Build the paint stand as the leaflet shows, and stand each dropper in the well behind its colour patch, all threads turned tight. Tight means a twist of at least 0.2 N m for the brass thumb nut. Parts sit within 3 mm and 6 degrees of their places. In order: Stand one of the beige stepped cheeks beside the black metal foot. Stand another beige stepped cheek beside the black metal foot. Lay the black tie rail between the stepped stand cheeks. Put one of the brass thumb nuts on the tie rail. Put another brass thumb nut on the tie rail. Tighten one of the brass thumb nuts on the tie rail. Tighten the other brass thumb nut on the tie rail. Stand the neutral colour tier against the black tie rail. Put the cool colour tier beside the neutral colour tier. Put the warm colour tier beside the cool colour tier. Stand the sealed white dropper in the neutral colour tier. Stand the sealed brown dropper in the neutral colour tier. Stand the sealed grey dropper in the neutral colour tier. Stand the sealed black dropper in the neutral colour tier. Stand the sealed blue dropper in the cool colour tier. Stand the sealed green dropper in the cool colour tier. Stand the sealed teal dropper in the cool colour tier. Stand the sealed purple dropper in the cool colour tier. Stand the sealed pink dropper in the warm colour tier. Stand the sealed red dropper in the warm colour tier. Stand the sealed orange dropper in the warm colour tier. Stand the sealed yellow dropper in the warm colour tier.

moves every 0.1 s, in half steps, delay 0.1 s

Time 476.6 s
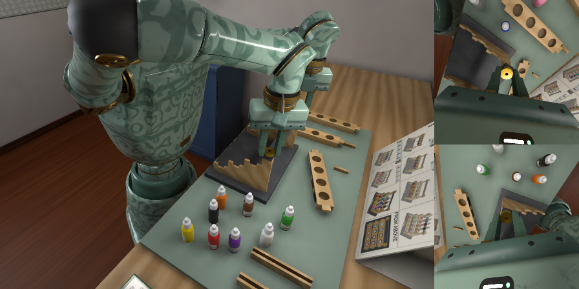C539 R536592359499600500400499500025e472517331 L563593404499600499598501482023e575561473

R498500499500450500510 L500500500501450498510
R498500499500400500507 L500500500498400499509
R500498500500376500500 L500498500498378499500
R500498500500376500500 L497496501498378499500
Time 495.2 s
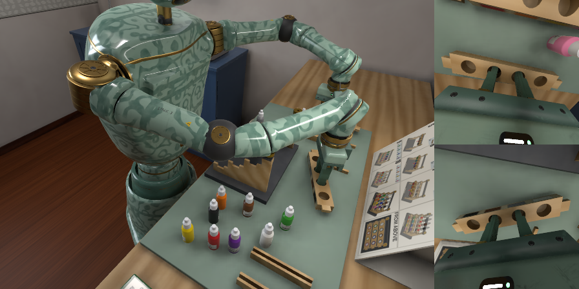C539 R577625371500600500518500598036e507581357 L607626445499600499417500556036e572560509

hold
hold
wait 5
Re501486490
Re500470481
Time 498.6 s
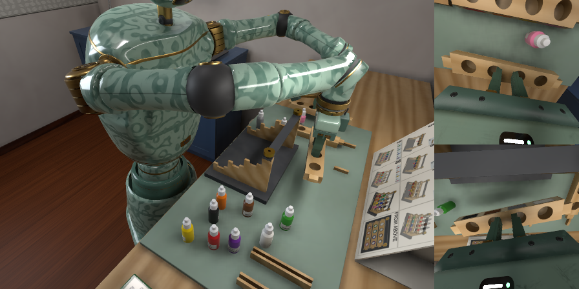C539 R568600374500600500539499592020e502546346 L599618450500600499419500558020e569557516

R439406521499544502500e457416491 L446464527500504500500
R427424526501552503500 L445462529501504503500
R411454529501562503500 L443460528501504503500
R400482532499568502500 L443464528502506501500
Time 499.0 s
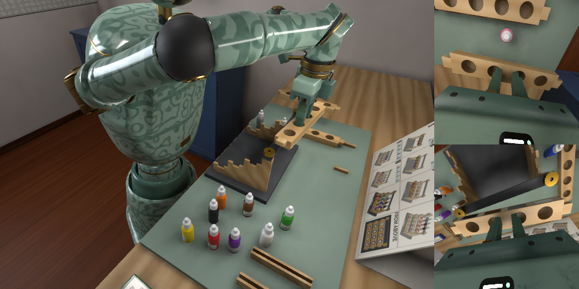C539 R555582379500600500567500574020e493528344 L588610456500600499421500561020e564554525

R395500534499572502500e437434489 L443474528
R393506534501574503500e438444489 L440484532499504502500
R395510534501574503500e447462488 L442500530499504502500
R399520534499572502500e461480484 L448514526501506503500
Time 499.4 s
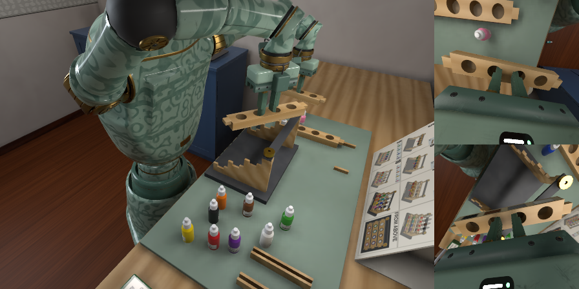C539 R534582386500600500595499531020e480515340 L576605463500600499423501563020e559554533

R418548527499558502500 L455532524
R439578521501544503500 L462546522500502500500
R462602513501526503500 L472546516500502500500
R479612506500512500500 L480538511
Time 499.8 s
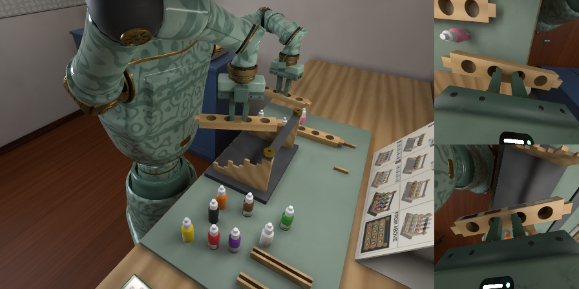C539 R520592391500600500600500495020e476513338 L568611467500600499424500565020e554558539

R491598503501506498500e541538502 L486530506
R495576503e532530504 L488524505
R497546501e522520505 L490516505500502500500
R497528501 L492512504
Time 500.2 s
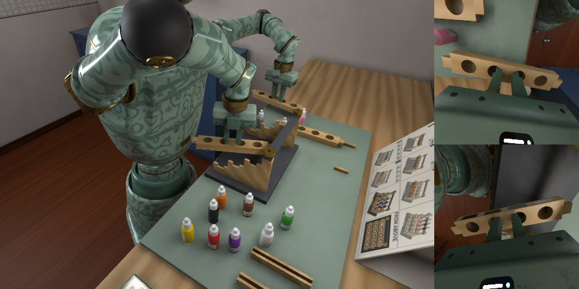C539 R517614392500600500599500488020e484520339 L564619469499600500425500566020e552561541

R498512499500500500500
hold
L500498500
hold
R499500502 L500502500
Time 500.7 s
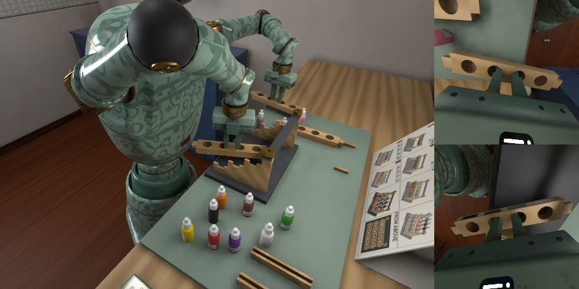C539 R517616392500600500599500488020e486522339 L564620469499600500425500567020e552561541

R501512503 L500512500
R503524505503500499500 L499522502
R501524504 L499522502
R499518502 L500518500
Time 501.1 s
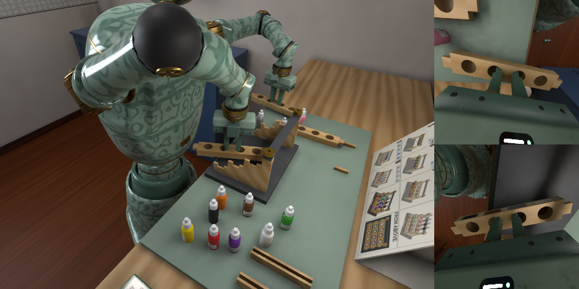C539 R518620392500600501599500488020e487524339 L564624469499600500425500567020e552562541

R498512499 L498510499
R500508500500500500516 L498508499500500500516
hold
hold
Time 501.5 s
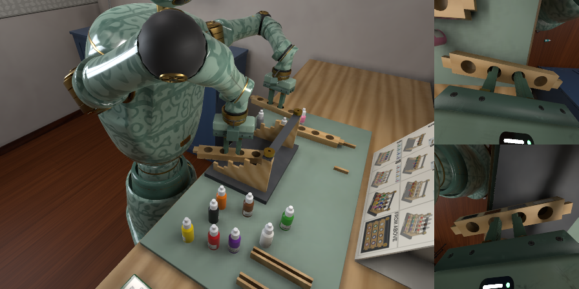C539 R518622392501600501599500488022e489526339 L564626469499600500425500567034e552562541

hold
L499498502
hold
R498498499 L500496500
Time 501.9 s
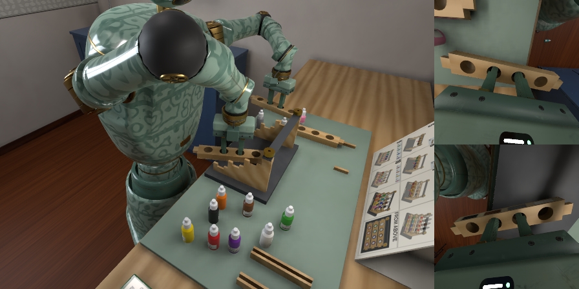C539 R518622392500600501599500488036e489526339 L564626469499600500425500566036e552562541

R498488499 L500486500
R498474499 L498474499
R500458500 L497460501
R500450500 L498450499
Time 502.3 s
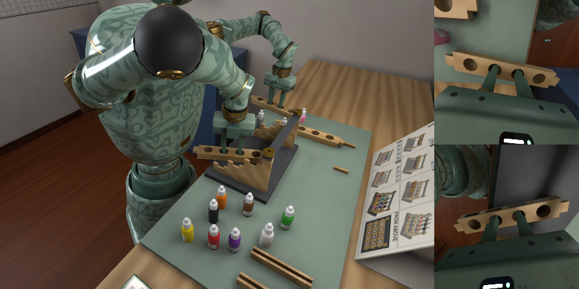C539 R518619392500600501599500488036e488525339 L564623469499600500425500567036e552562541

R500456500 L500456500
R497470501 L500470500
R500484500 L500486500500500500500
hold
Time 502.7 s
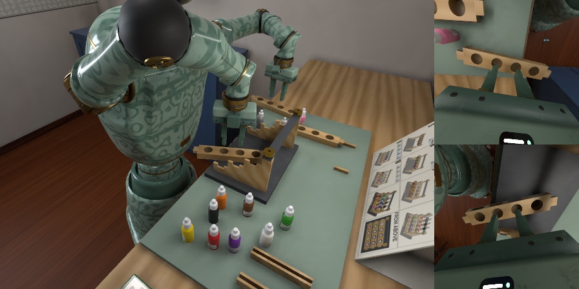C539 R518611393501600501599500488036e484520338 L564615469499600500425500566036e552560542

hold
hold
L497498501
hold
B494500500
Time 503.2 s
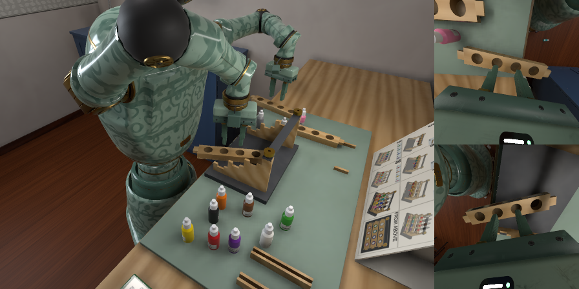C539 R518611392500600502599500488036e483520338 L564615469500600499425500567036e552560542

B484500500
B473500500
B463500500
B454500500
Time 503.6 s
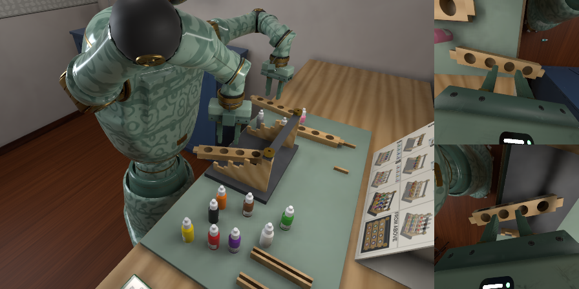C539 R513611395500600502599500488036e478520341 L559615472499600500425500567036e546560545

B445500500
L497498501 B438500500
B433500500
B432500501
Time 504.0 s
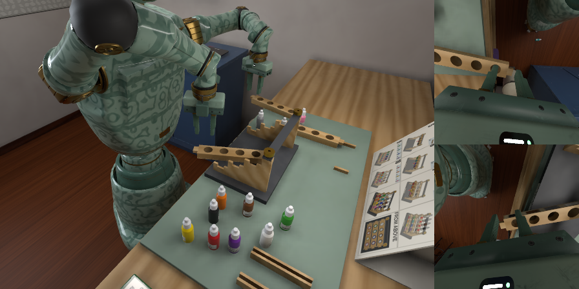C539 R494611407500600502599500488036e459520353 L540615484499600500425500567036e527560556

R500500500 B431500501
B433500500
B436500500
B441500500
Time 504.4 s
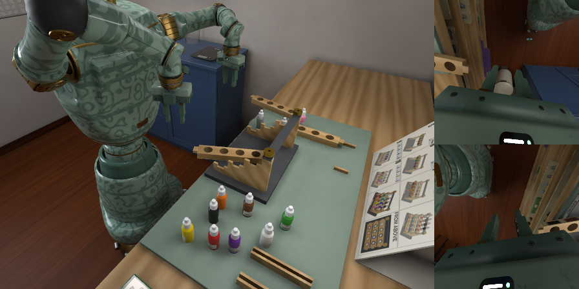C539 R469611422500600501599500488036e435520368 L515615499500600499425500566036e503560571

B449500500
B459500500
B469500500
B480500500
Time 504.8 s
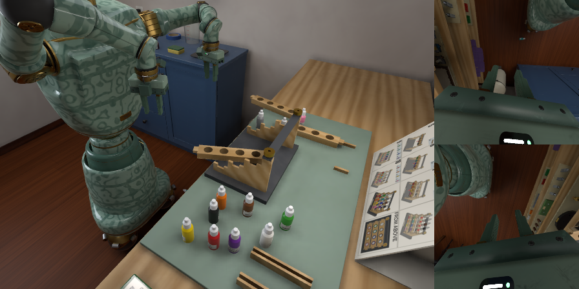C539 R451611433501600501599500488036e417520379 L497614510500600499425500566036e485560582

B491500500
hold
hold
hold
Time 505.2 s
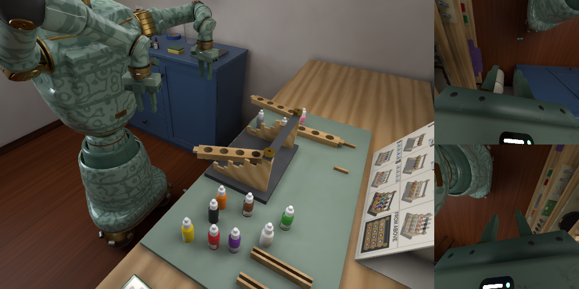C539 R446611436500600501599500488036e412520382 L492615513500600499425500566036e480560585

hold
hold
hold
R507502490504512495506 L510502495494488500506
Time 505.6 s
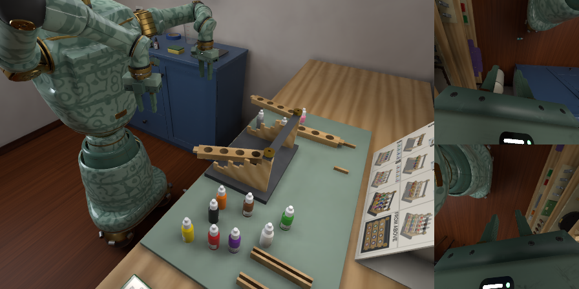C539 R446611436500600501599500488036e412520382 L493615513500600499425500566036e480560585

R517504480507526490500 L520504489485474500500
R527508468513540485500 L533508483480460498500
R533510462517550480500 L543510478475450499500
R536512457517556478500 L548512475471444497500
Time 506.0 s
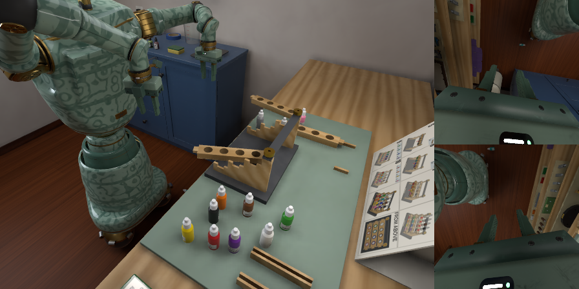C539 R449611433505600505597496476042e409521378 L496615511500600493418504557042e479561587

R537512455517556478500 L549512476470444497500
R539510456517554478500 L550510480471444497500
R539510456517554478500e472524462 L550510480471444497500
R538510453518556476500e473538458 L551510478470444497500
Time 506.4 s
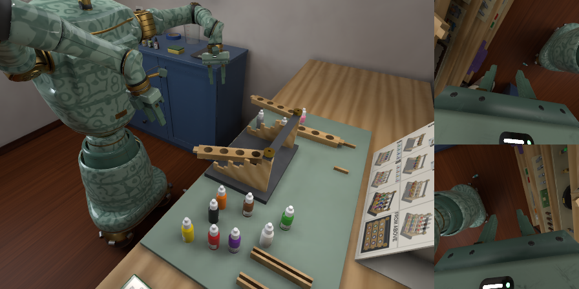C539 R458614423526596512576487436042e402523370 L507618506509596474402513514042e476563589

R538510451518556476500e473554452 L549510477470444497500
R538508451517556478500e476560455 L550508480471444497500
R538508451517556478500e482552465 L552508481471444497500
R539508449515556478500 L552510481470444497500
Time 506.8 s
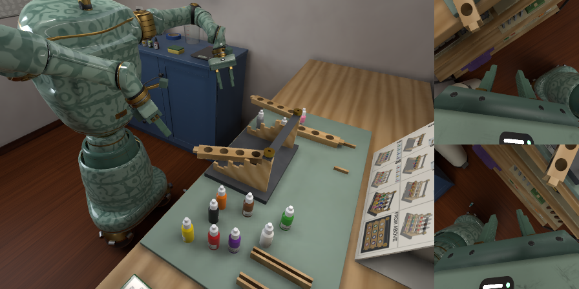C539 R466617412545589509542488410042e397533361 L518621501524589461405513471042e476564589

R536508451515554478500 L552508482470446497500
R531506455515548479500 L545508485475452499500
R526504462512538483500 L535506488480460498500
R519504472508528488500 L526504491484472497500
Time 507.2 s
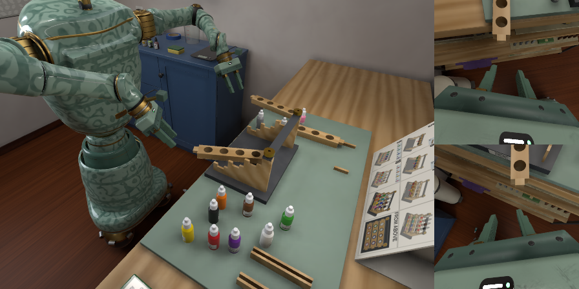C539 R473619402560580499504496400042e395543356 L528623497540581457423505436042e478564587

R512502483505520491500 L516502495488482498500
R505500491 L509500499494490498500
hold
R500498500500500500500
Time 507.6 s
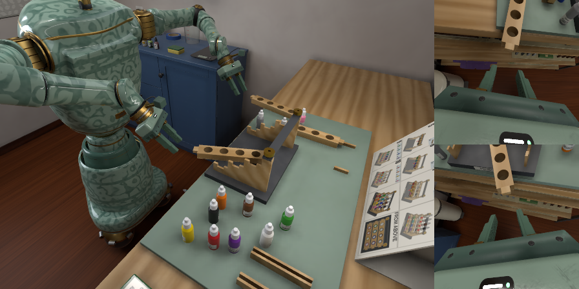C539 R476619398564576493488500401042e394547355 L532624496548577457434500425042e480565586

hold
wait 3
L497498501
hold
L497498501
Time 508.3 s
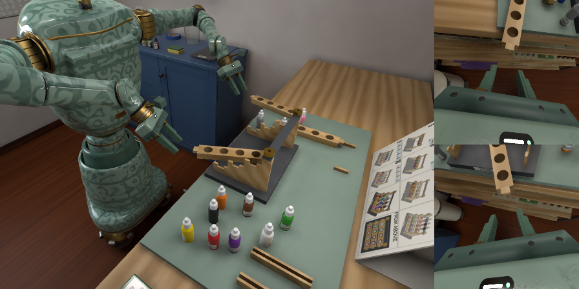C539 R476619398564576493488500401042e394547355 L532624496548576457434500425042e480565586

hold
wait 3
Le498508499
hold
L499500502502500501500e498512499
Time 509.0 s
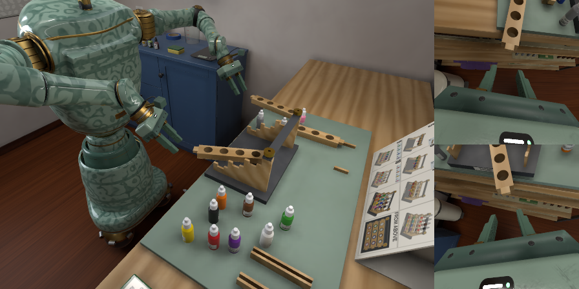C539 R476619398564576493488500401042e394547355 L532624496548576457434500425042e479565586

Le497514501
Le498516499
Le498514499
Le495518503
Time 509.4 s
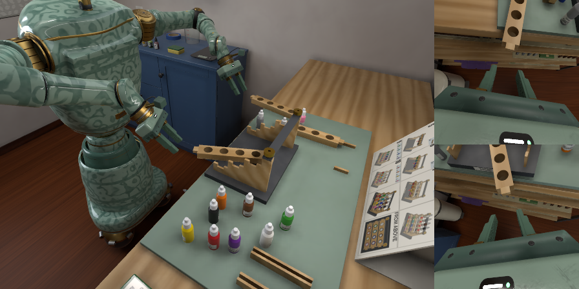C539 R476619398564576493488500401042e394547355 L532624496548577458434500425042e479568586

hold
R497500501 Le495518503
L501496498
Le496524501
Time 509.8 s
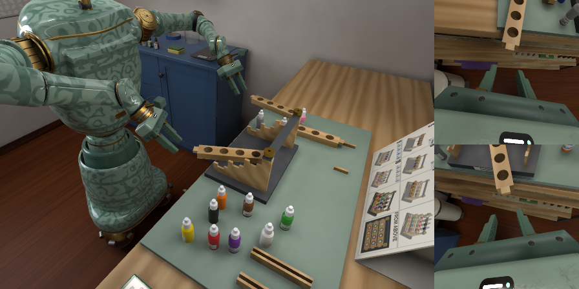C539 R476619398564576493488501401042e394547355 L532624496548577457434499425042e478571586

L501496498501500498500e496526501
Le494532500
Le492536498
Le490544497
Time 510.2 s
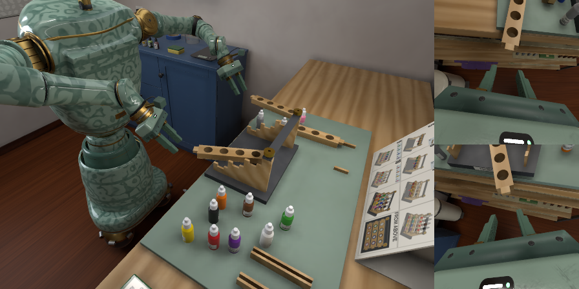C539 R476619398564576493488500401042e394547355 L532624496548577458434500425042e477577586

L500498500e487556494
Le485568487
L501498498e483576480
Le480588471
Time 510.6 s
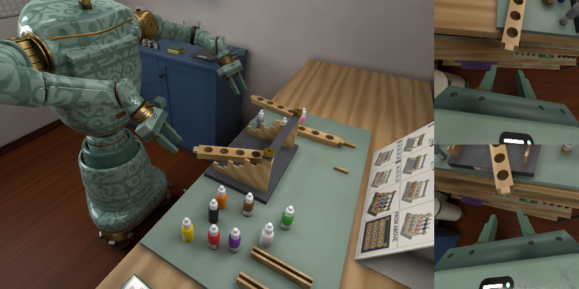C539 R476619398564576493488501401042e394547355 L532624496548577458434500425042e475588585

L500498500e476594461
L500498500501500498500e478584457
Le486548472
L498500499
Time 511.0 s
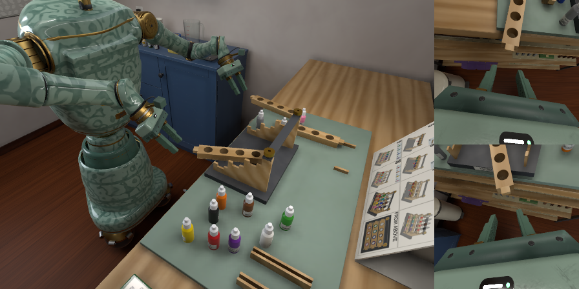C539 R476619398564576493488500401042e394547355 L532624496548577457434500425042e470606578

hold
hold
hold
Re495516494
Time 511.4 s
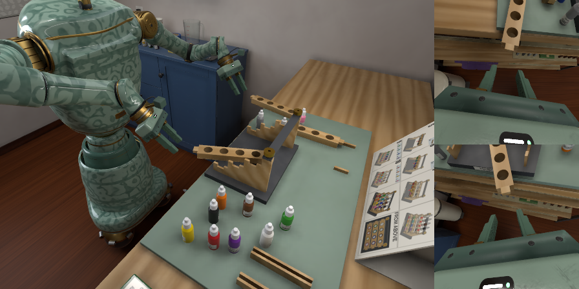C539 R476619398564577493488501401042e394547355 L532624496548577458434500425042e469607577

Re488548486
R500498500e483574482
Re483582486
Re482584490
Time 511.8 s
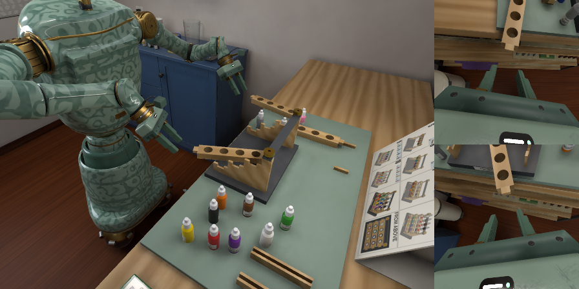C539 R476619398564577493488501401042e392555353 L532624496548577458434500425042e470607577

Re483584495
Re485582502
R502498501499500497500e487582507
Re490582513
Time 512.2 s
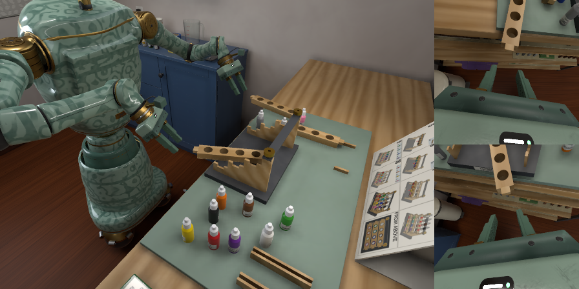C539 R476619398563577493488501401042e389572351 L532624496548577458434500425042e470607577

Re490584518
Re491582522
R500498500e495584530
Re497586537
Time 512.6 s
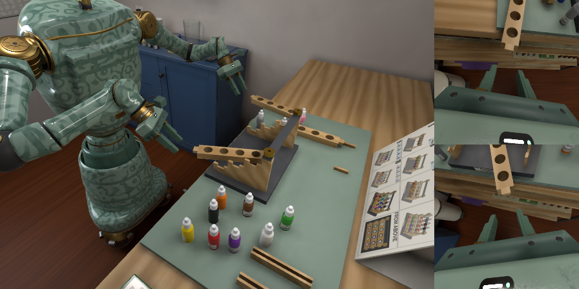C539 R476619398564577493489501401042e387589355 L532624496548577458434500425042e470607577

R500498500e498586546
Re500584554
Re502580559
R500500500e503552543
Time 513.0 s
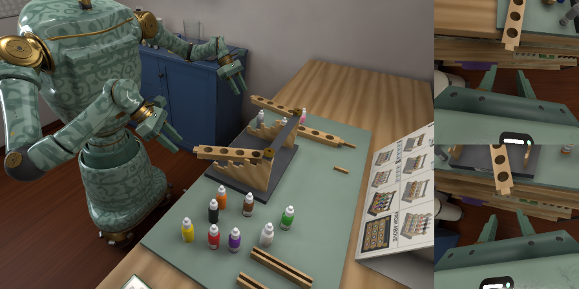C539 R476619398564577494489501401042e386607364 L532624496548577458434500425042e470607577

hold
L500498500
hold
hold
R502500501509506492500 L501500498488496505500
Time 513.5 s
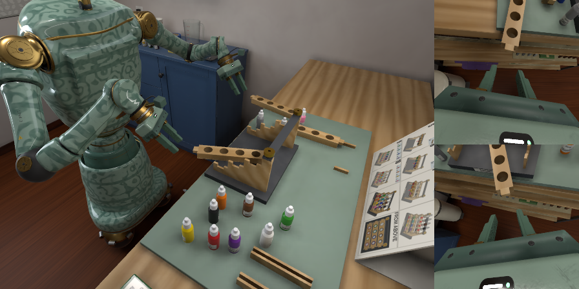C539 R476620398564577493489501401042e387613369 L532624496548577458434500425042e470607576

R504500501521512486500 L501500496477490507500
R506500502534516479500 L500502492464484510500
R508500502541518475500 L503502490454482513500e454550488
R508502500544522474500 L505502491450480514500
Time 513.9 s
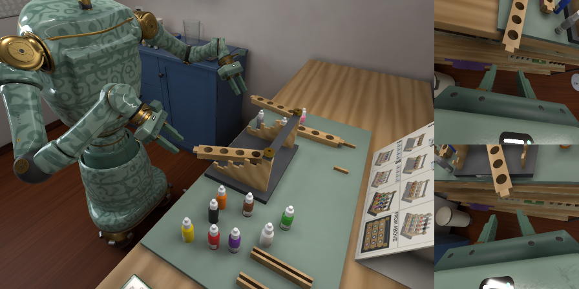C539 R477620398570572499482515403042e382617371 L532624495548572450439486422042e466611576

R508500500544522472500 L505502491450478514500
R508500500544522472500 L504502493449478516500
R509500499544522472500 L506500494449478516500
R509500499544522472500 L506500494450478514500e446550458
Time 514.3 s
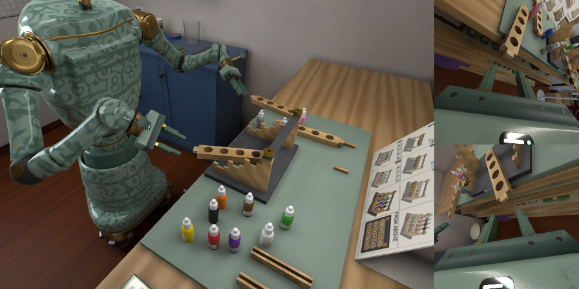C539 R479620398583556507474549417042e372625377 L534625494550556434455451425042e455622572

R509500499544522472500 L506500494450478514500
R507500498542522471500 L506500494450478514500
R508500496545522470500 L508500496450478514500
R506500494544522472500 L507500498450478514500
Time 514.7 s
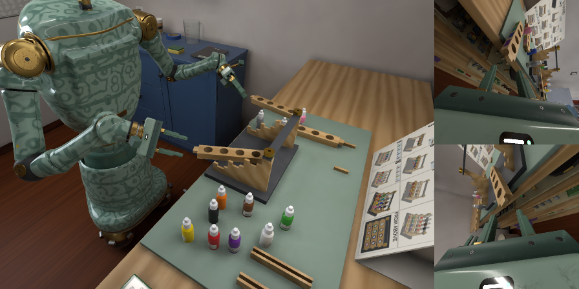C539 R481621398593536508475577441042e365633388 L535625492556536426473423442042e445631564

R504498493544522472500 L507500498450478514500e453532441
R504498493544524472500 L509500499450478514500
R504500493542522473500 L509500499452478514500
R504500495537520476500 L506500500457482512500
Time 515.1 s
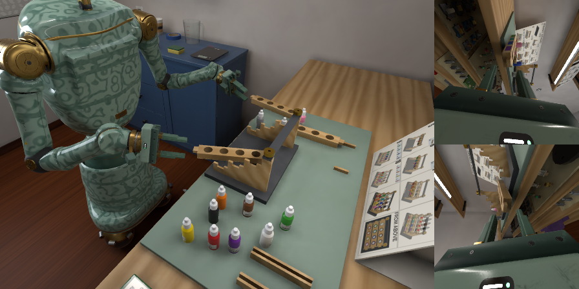C539 R482621396599515500486595473042e361639405 L537625492566515426490405471042e435637553

R504502495531516480500 L504500499465484510500
R501500496523512486500 L504500501475488507500
R501500498516508490500 L503498499484492505500
L500500500491496501500e493504481
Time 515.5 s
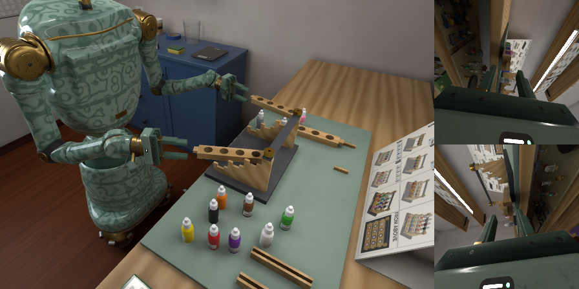C539 R483621395599502490498600497042e361641418 L538626492574502433499400496042e429640544

R500500500503502499500 L500500500
hold
L500498500
R500500500
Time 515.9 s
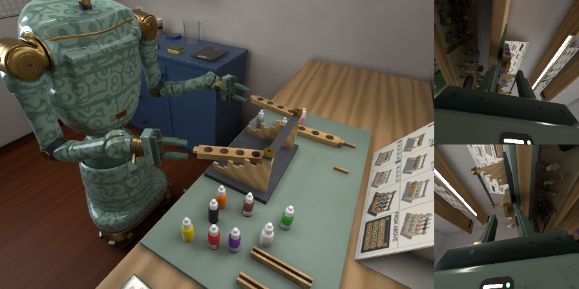C539 R483621395599500488500600501042e361642420 L538626492575500434500400500042e428641542

R508504500 L506502495499500502500
R521506500501500503500 L515506492
R536504499 L527504481499500502500
R545500495 L534500471
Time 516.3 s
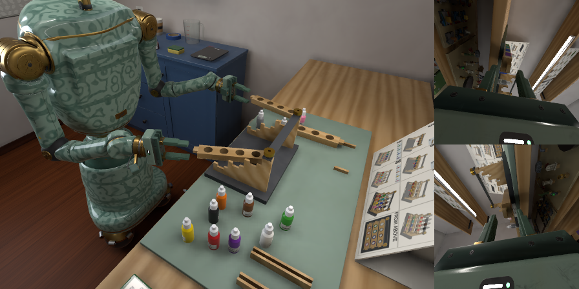C539 R485622395599501488500600501042e363642421 L540626491575501434501400500042e430641541

R550500495 L538498466
R550500495 L537500468
R543500497 L534500473
R535500496 L525498479
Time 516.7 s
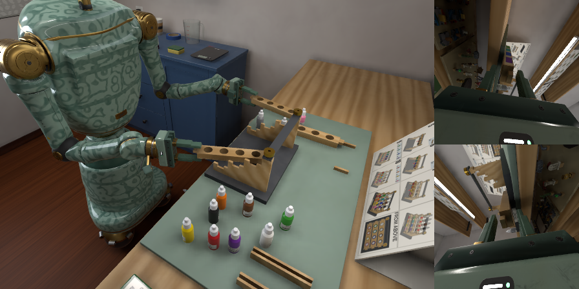C539 R495622394599501488499600501042e373641419 L548627484575501434501400500042e438641536

R522500496 L515498486e515498479
R513498498 L509498492
L503500497
hold
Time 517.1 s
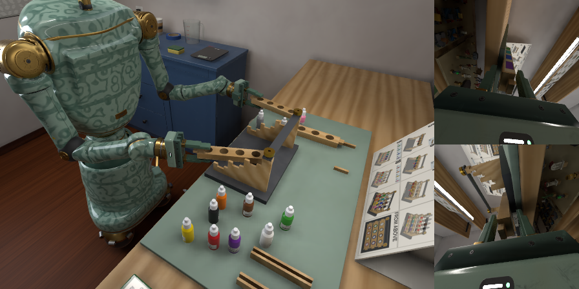C539 R501623393599501488499600501042e379640418 L552627481575501434502400500042e442640532

hold
hold
R499498502500500500460 L500498500500500500460
R499498502500500500460 L499498502500500500460
R498498499500500500463 L499498502500500500479
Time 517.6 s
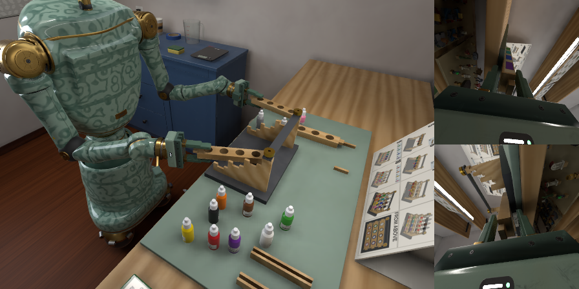C539 R501622393599501488499600501042e379640419 L552627480575501434502400500037e442640532

hold
hold
hold
R500496500 L498496499
R500494500 L498492499
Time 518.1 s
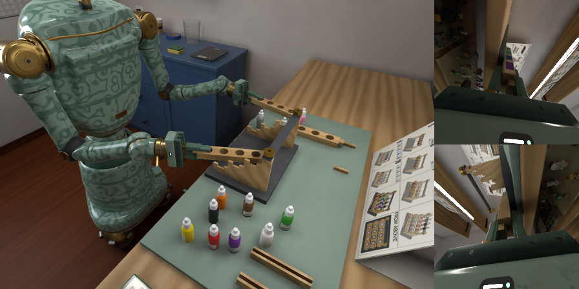C539 R501622393599501488499600501021e379640418 L552627481575501434502400500022e442640532

R499484502 L498484499
R497470501 L499472502
R498462499 L499462502
R498462499 L497460501
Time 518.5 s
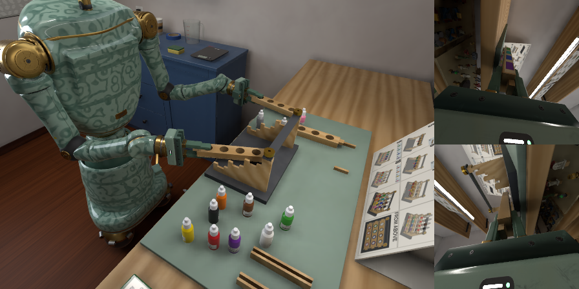C539 R501619393599502488499600501021e380640419 L552624481575501434502400500022e443640532

R500470500 L498470499
R499482502
hold
hold
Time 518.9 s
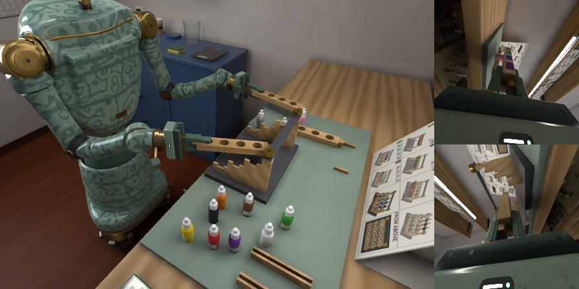C539 R501614393599501488499600501021e382639421 L552618481575501434502400500022e444640531

R498500499
B496500500
B486500500
B472500500
